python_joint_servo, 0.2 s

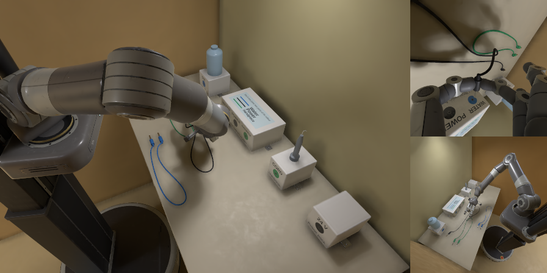R joints 37 65 45 116 0 26 -143, 488 214 82, -9 70 -71, -49 59 64, 6, tips 0 -18 158, 30 94 176, 0 12 160, -30 94 176. Torso joints 892. Base. Camera 441 -551 816, 5 69 -72, 99 -11 -3
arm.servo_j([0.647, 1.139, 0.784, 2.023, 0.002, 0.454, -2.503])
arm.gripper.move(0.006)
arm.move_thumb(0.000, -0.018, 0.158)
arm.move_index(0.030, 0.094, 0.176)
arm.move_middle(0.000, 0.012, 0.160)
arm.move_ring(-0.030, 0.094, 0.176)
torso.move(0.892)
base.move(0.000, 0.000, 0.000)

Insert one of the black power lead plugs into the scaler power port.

arm.servo_j([0.656, 1.203, 0.766, 1.951, 0.056, 0.453, -2.463])
arm.gripper.move(0.000)
arm.move_thumb(0.000, -0.002, 0.148)
arm.move_index(0.030, 0.093, 0.176)
arm.move_middle(0.000, -0.012, 0.144)
arm.move_ring(-0.030, 0.095, 0.176)
